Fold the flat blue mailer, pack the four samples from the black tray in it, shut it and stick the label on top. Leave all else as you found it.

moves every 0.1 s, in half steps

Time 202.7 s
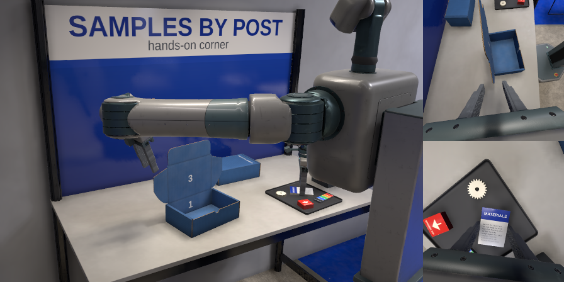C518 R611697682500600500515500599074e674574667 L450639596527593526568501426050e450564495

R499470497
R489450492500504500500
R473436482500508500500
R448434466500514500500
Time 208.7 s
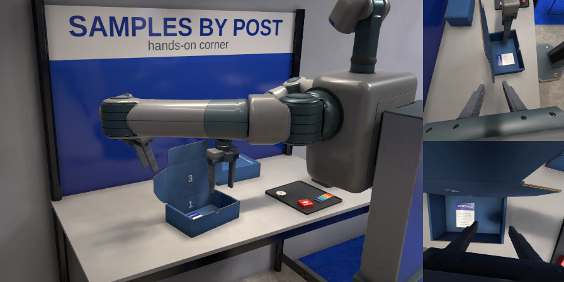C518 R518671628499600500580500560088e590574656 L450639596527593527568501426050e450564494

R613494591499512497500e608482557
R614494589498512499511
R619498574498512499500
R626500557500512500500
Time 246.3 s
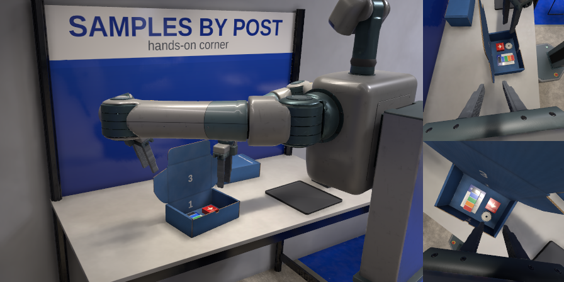C518 R518664623500600500544500590052e594577658 L450639595527592527568501426050e450565494

R517436532500450500500
R516436533500450500500
R515438535501450498500e516456513
R515440537500450500500e520458513
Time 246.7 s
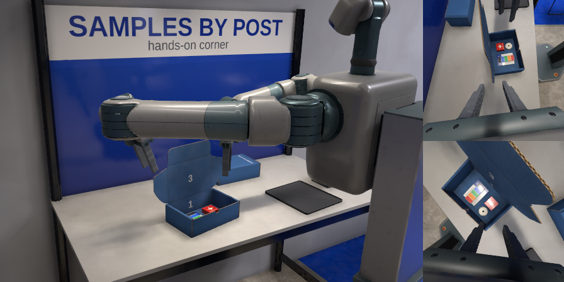C518 R521653629500600500513500599052e598571661 L450639595527592527568501426050e450565494

R513444540500450500500e517458511
R512448547500450500500e521470511
R509454552500450500500e518476509
R506456557502450501500e516476508
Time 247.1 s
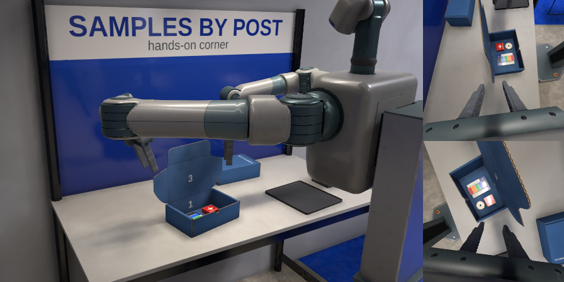C518 R522644637500600500484500599052e602564663 L450639595527592527568501426050e450565494

R505458559502450501500
R505458559502450501500
R501462559500450500500
R494472558502450501500
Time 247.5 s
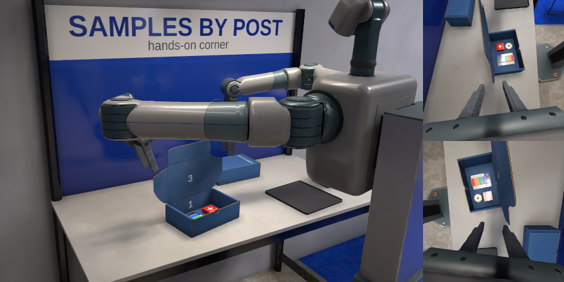C518 R522638647500600500457500590052e605560664 L450639595527593527568501426050e450565494

R482488556502452501500
R473500551504454502500
R472506540504464502500
R478506529504472502500
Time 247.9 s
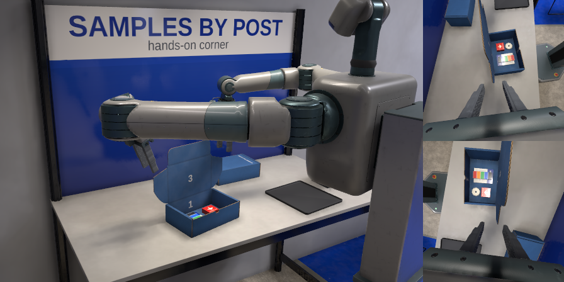C518 R518638655499600501436499577052e603561664 L450639595527593527568501426050e450565494

hold
R496500507
hold
hold
hold
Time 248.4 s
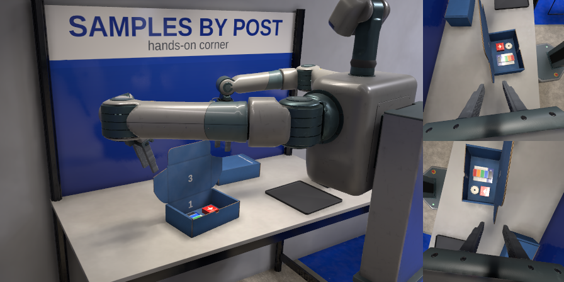C518 R517638656499600501432498574052e602561663 L450639595527593527568501426050e450565494

R501512494500500500495 L506516501500500500495
R497526489 L512536502
R494548481500500500495e479522489 L521564504499500502495e503528520
R491560477e479532489 L524584506e506538519
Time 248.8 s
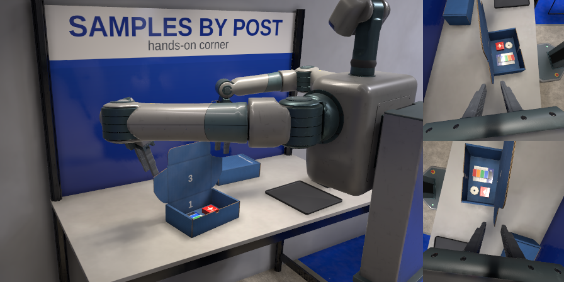C518 R516642655499600501432498574042e601563663 L451644596527593526568501426040e450568495

R493566478502500501495e481536490 L527594509501500503495e508542520
R495562484e483540489 L527592509e508546520
R498550490502500501495e489532492 L521570511502500501495
R500534496 L518548509
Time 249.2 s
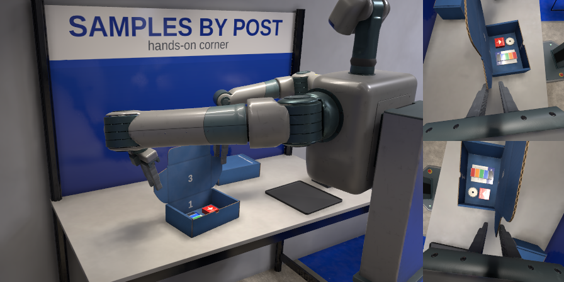C518 R514652652499600502432498574032e598568661 L455659597526593527568502426030e451574497

R504520497499500502495 L511526506500500500495
hold
R503500499499500502495 L504500500499500502497
R503498499 L503496499501500503495
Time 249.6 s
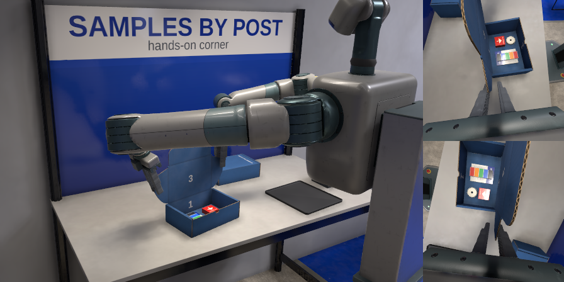C518 R514655652498600502432498574022e599570661 L456662598526593527568502426022e451576499

R503498499500500500495 L503496499502500501495
L503498499500500500495
R503498499500500500495 L503498499500500500495
L503498499500500500495
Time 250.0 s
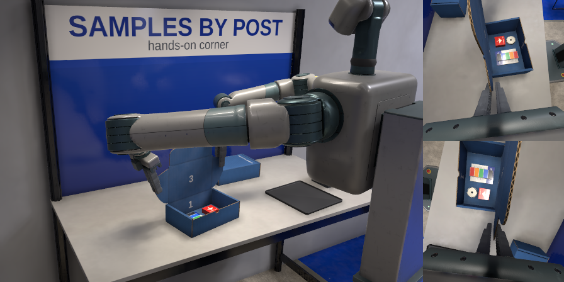C518 R514655652498600502433498574012e599570661 L456662598526593527568502426012e451576498

R503498499500500500497 L503498499500500500497
L503498499500500500497
R503498499500500500497
L504498500500500500497
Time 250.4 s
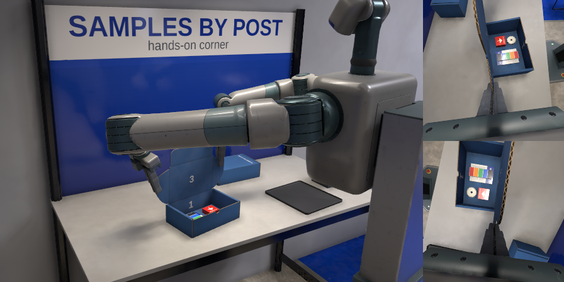C518 R514655652498600502433498574003e599570661 L456662598526593527568502426004e451576498

R503498499500500500497
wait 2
R503498499500498500505
L504498500500500500505
hold
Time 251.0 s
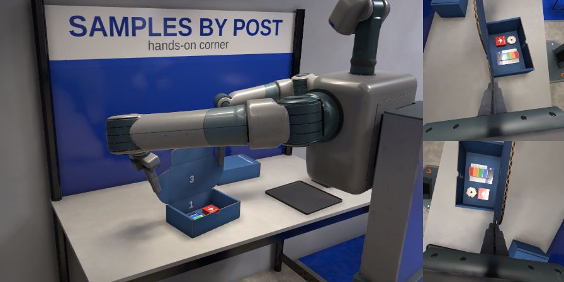C518 R514655652498600502432498573002e599570661 L456662598526593527568502426002e451576498

R504498497500500500500
hold
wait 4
R505498496500516500500 L507498495500484500500
R507498490500530500500 L515498490500470500500
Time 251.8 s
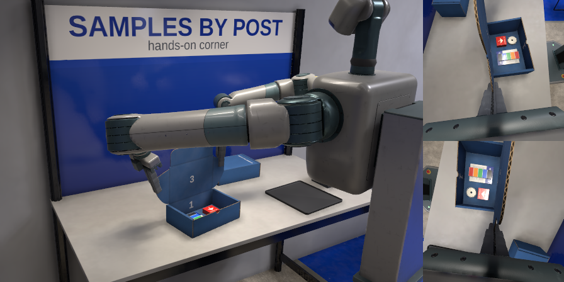C518 R515655652499600502435498576002e599570661 L456662598525593528571502429002e451576498

R509498487500544500500 L518498487500458500500
R510498485498546499500 L521498486501454498500
R510498485498548499500 L522498489501452498500e497490476
R508498484498548499500 L521496491499452497500e498488483
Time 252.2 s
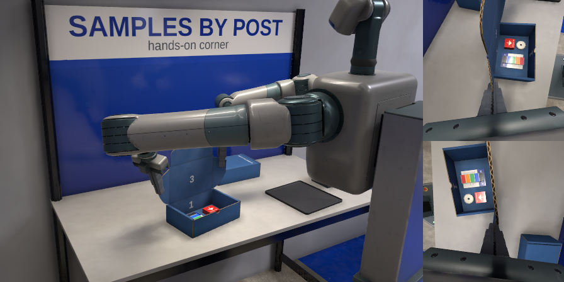C518 R516655649499600502456498590002e600571662 L459662596517592534587502450002e450575491

R508498484498550499500 L523496491501452498500e498488487
R507498483498550499500 L524496492501454498500
R507498483498550499500 L523498494501452498500
R505498482498548499500e491502495 L525496495501454498500
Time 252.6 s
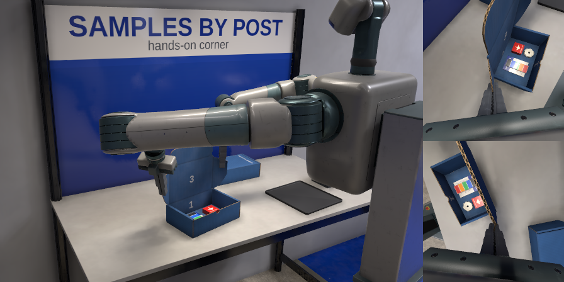C518 R517655647499600502483498598002e600571662 L462662594508592537597501475002e450573488

R505498482498548499500e491500495 L524496497500452500500
R503498481498548499500e489500494 L523496499500452500500
R503498481498548499500 L524498501500452500500
R500498482498548499500 L524498501500454500500
